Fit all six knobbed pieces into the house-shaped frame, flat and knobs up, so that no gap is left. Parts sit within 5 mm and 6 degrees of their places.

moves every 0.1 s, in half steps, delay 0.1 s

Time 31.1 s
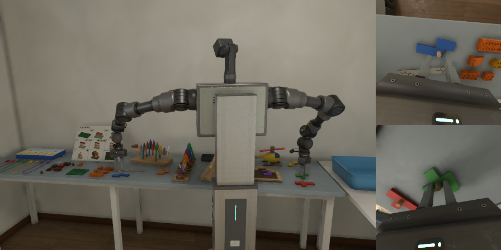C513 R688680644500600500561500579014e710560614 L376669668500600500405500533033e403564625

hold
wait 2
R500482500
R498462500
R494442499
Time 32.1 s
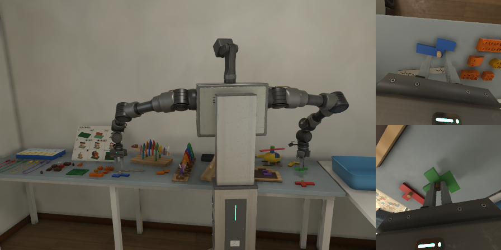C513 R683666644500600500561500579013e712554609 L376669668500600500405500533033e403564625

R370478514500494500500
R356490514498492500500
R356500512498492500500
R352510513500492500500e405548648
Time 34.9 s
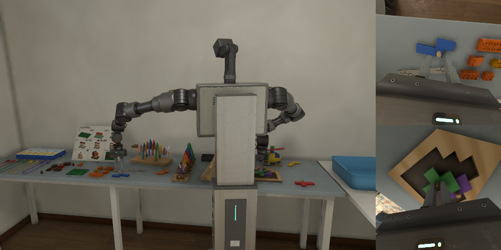C513 R621675650500600500552500586013e675577660 L376669668500600500405500533033e403564625

R498502500
R500502498
R502502498
hold
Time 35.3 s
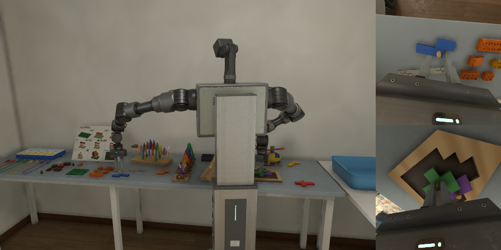C513 R620675651500600500552500586013e675577660 L376669668500600500405500533033e403564625

R502502500
R502506502
R500510500
R500510500
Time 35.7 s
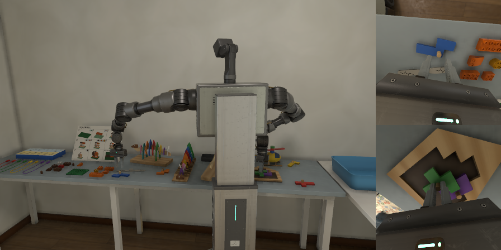C513 R621676651500600500552500586013e675578659 L376669668500600500405500533033e403564625

R500508500
R502506500
hold
hold
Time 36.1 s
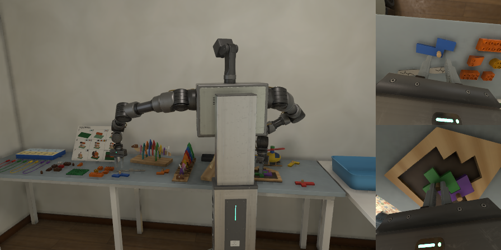C513 R621678651500600500552500586013e675578659 L376669668500600500405500533033e403564625

R500502500500500500511
hold
hold
hold
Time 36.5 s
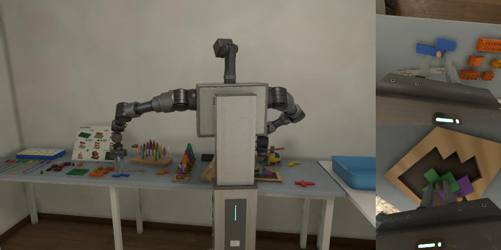C513 R621678651500600500552500586024e675579659 L376669668500600500405500533033e403564625

R500494500
R500480498
R504466499
R508456501500502500500
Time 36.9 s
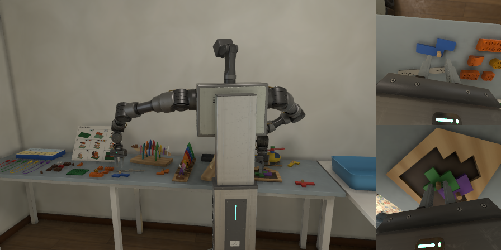C513 R621674650500600500552500586024e675576659 L376669668500600500405500533033e403564625

R523456504500510500510
R548462506500520500500e547456478
R578472505500530500500
R606480500500540500500
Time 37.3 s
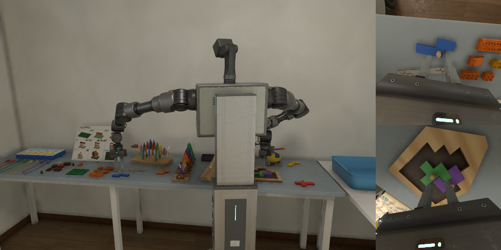C513 R630667652500600500562500578034e684568655 L376669668500600500405500533033e403565625

R622488488500548500500
R625496473500552500500
R622500451500552500500
R612504430500554500500
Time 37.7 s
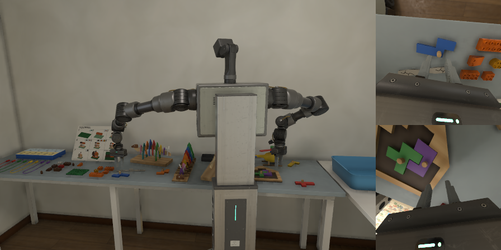C513 R652665648500600500583500556034e700563637 L376669668500600500405500533033e403565625

R596506411500554500500
R580510397500552500500
R564510396500548500500
R544510409500540500500
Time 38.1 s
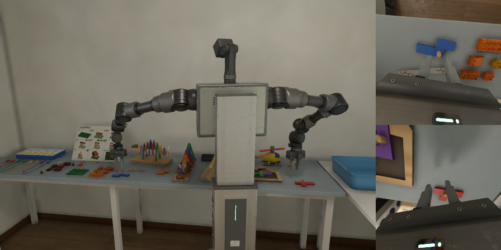C513 R672667626500600500598500518034e713555603 L376669668500600500405500533033e403565625

R527508433500530500500
R513506459500518500500
R507504481500508500500
hold
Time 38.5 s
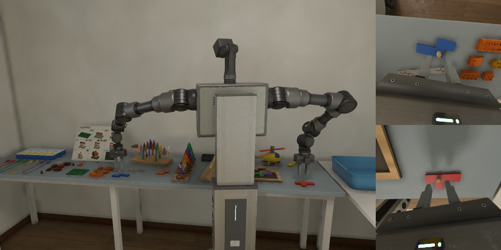C513 R675668617500600500600500503034e714552596 L376669668500600500405500533033e403564624

hold
hold
R498504500
R498510500
R500524500
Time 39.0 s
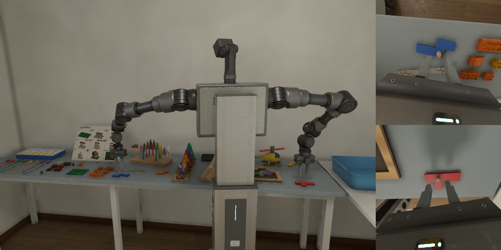C513 R675669616500600500600500503034e714552595 L376669668500600500405500533033e403564625

R500538500
R500546500
R500542500
R500530500
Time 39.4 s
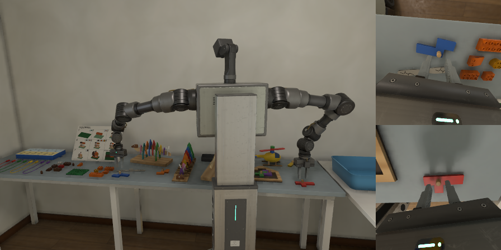C513 R675675616500600500600500503034e713556600 L376669668500600500405500533033e403564625

R500516500
R500506500
hold
hold
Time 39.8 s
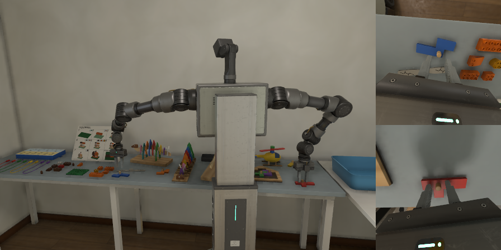C513 R675680616500600500600500503034e712559602 L376669668500600500405500533033e403564625

R500500500500500500467
hold
hold
hold
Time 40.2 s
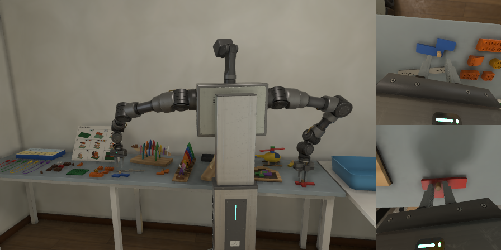C513 R675680616500600500600500503016e712559602 L376669668500600500405500533033e403564625

hold
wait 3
R500482500
R500464502
R499448506500498500500
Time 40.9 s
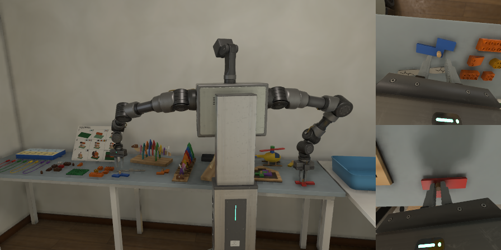C513 R675676617500600500600500503013e713557600 L376669668500600500405500533033e403564625

R498440512500494500500
R495438539500484500500
R487444567500470500500
R478456599500458500500
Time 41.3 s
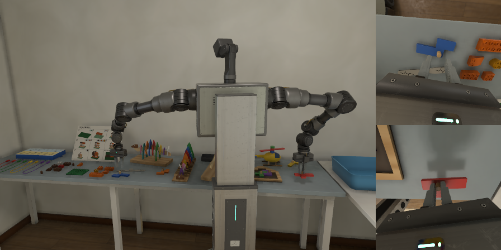C513 R674664624500600500599500514013e714553598 L376669668500600500405500533033e403565624

R469468619500448498500
R456478625500444498500e473520618
R442484623500442498500
R421490611500440500500
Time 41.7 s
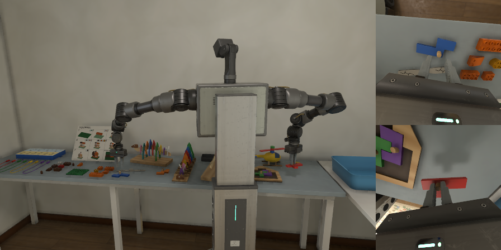C513 R667659645500600500589500545013e711556612 L376669668500600500405500533033e403565624

R402498590500440500500
R386504558500442500500
R373508528500442500500
R367512494500442500500e407532609
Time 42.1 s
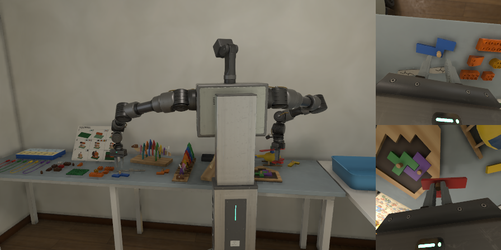C513 R647659662500600500563500578013e699561639 L376669668500600500405500533033e403565624

R367514470500442500500
R376518450500442500500
R382522439500444502500e383544579
R403524441500452502500e386532568
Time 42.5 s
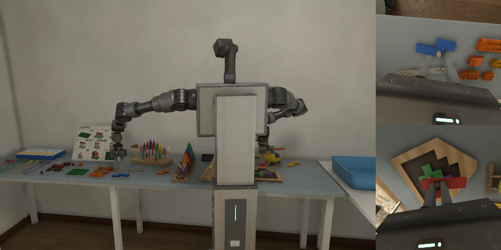C513 R621663655500600500525500597013e679569660 L376669668500600500405500533033e403564625

R424526448500462500500e399534550
R454526465500476500500e435532523
R476522480500486500500e468526505
R491514493
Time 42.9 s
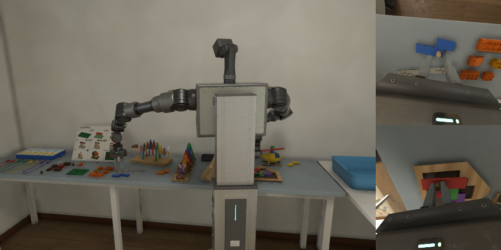C513 R606668646500600500501500600013e658577670 L376669668500600500405500533033e403564625

hold
hold
hold
hold
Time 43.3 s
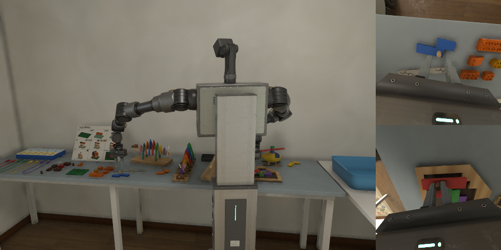C513 R606669646500600500500500600013e658578670 L376669668500600500405500533033e403564625

hold
R502502500
R500506500
R498510500
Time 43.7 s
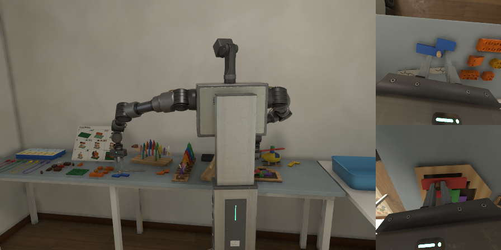C513 R606669646500600500500500600013e658578670 L376669668500600500405500533033e403564625

R498510500
R500512500
R502512500
R502512500
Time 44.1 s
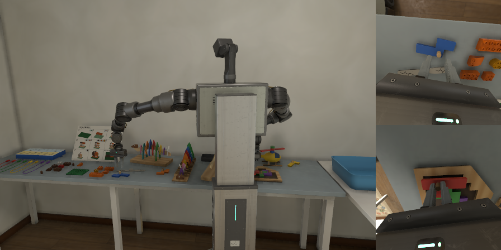C513 R606672646500600500500500600013e658579669 L376669668500600500405500533033e403564625

R500512500
R500510500
R502508498
R502506500
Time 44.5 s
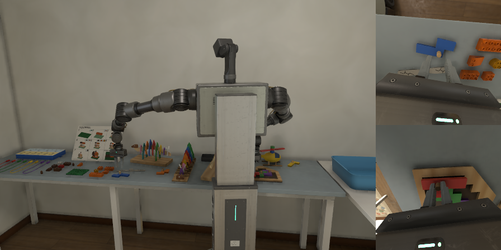C513 R606674646500600500500500600013e659581668 L376669668500600500405500533033e403564625

hold
R500502502
R498502500
R498502498
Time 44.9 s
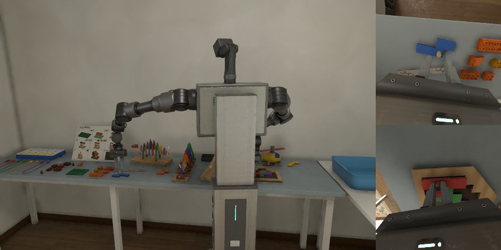C513 R606675646500600500501500600013e659582668 L376669668500600500405500533033e403564625

hold
R502502498
hold
R502502500
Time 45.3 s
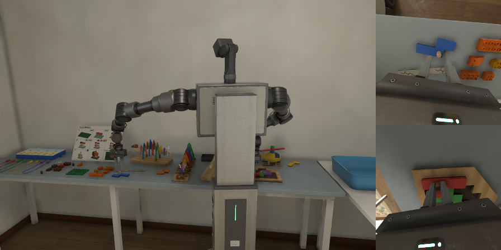C513 R606675646500600500500500600013e658582668 L376669668500600500405500533033e403564625

R500502502
R500502502
R498502502
R498502500
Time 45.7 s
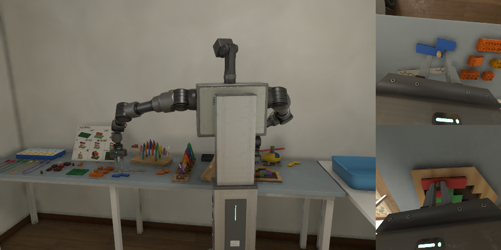C513 R606676646500600500500500600013e659583667 L376669668500600500405500533033e403564625

R500502498
R501502496
R502504498
R500508502
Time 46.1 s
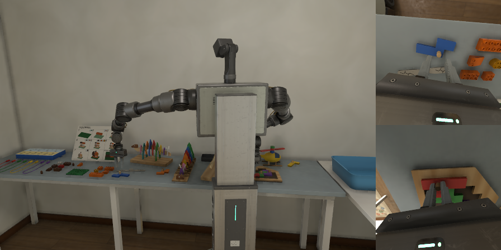C513 R606676646500600500500500600013e659583667 L376669668500600500405500533033e403564625

R500508502
R500506500
R500504500
hold
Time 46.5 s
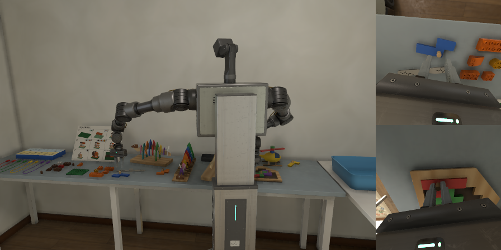C513 R606677646500600500500500600013e659584667 L376669668500600500405500533033e403564625

hold
R500498500500500500510
hold
R500500500
hold
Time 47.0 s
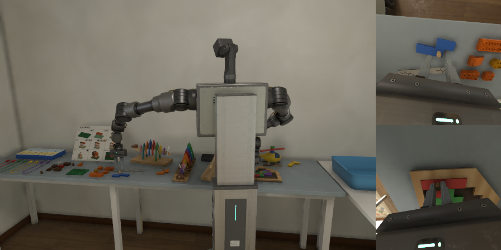C513 R606678646500600500500500600019e659584667 L376669668500600500405500533033e403564625

hold
R502488500
R502468500500500500510
R512450500500504500500
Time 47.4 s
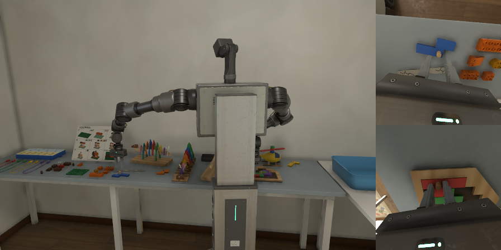C513 R606676646500600500500500600029e659584667 L376669668500600500405500533033e403564625

R529442501500510500500
R560448504498518500500
R591456511498528500500e601438461
R615464519500536500500
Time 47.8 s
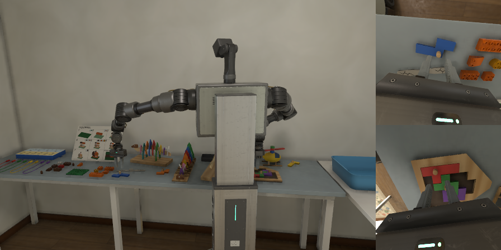C513 R614665647500600500509500600033e665575667 L376669668500600500405500533033e403564625

R628470527500540500500
R632476535500544500500
R629482543500544500500
R629486555500544500500
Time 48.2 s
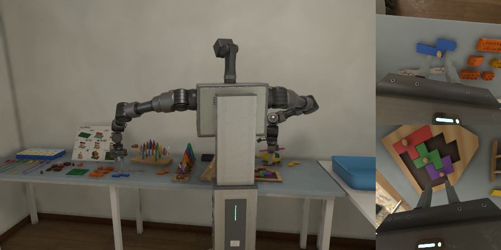C513 R640659653500600500538500593033e691563649 L376669668500600500405500533033e403565625

R624490564500544500500
R618496573500542500500e530474452
R613500580500544498500e515476479
R604502588502542498500
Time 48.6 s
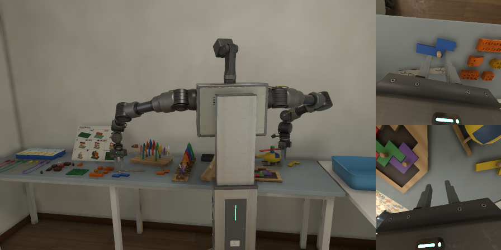C513 R665658666499600499564501577033e703556633 L376669668500600500405500533033e403564624

R598504597502544498500
R590510600500542500500
R583516606500542500500
R569522598500538498500
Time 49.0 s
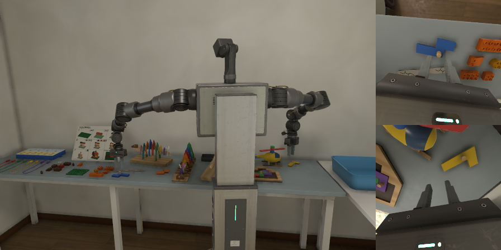C513 R687660688499600499586501550033e700556639 L376669668500600500405500533033e403564625

R551528587502532498500
R533534561502522498500
R518540535502512498500
R507534515
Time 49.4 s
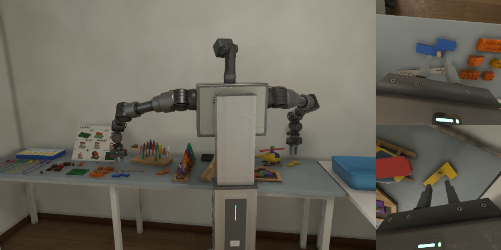C513 R695666701500600500594500535033e690562650 L376669668500600500405500533033e403564625

R501520504
R498504502500500500500
hold
hold
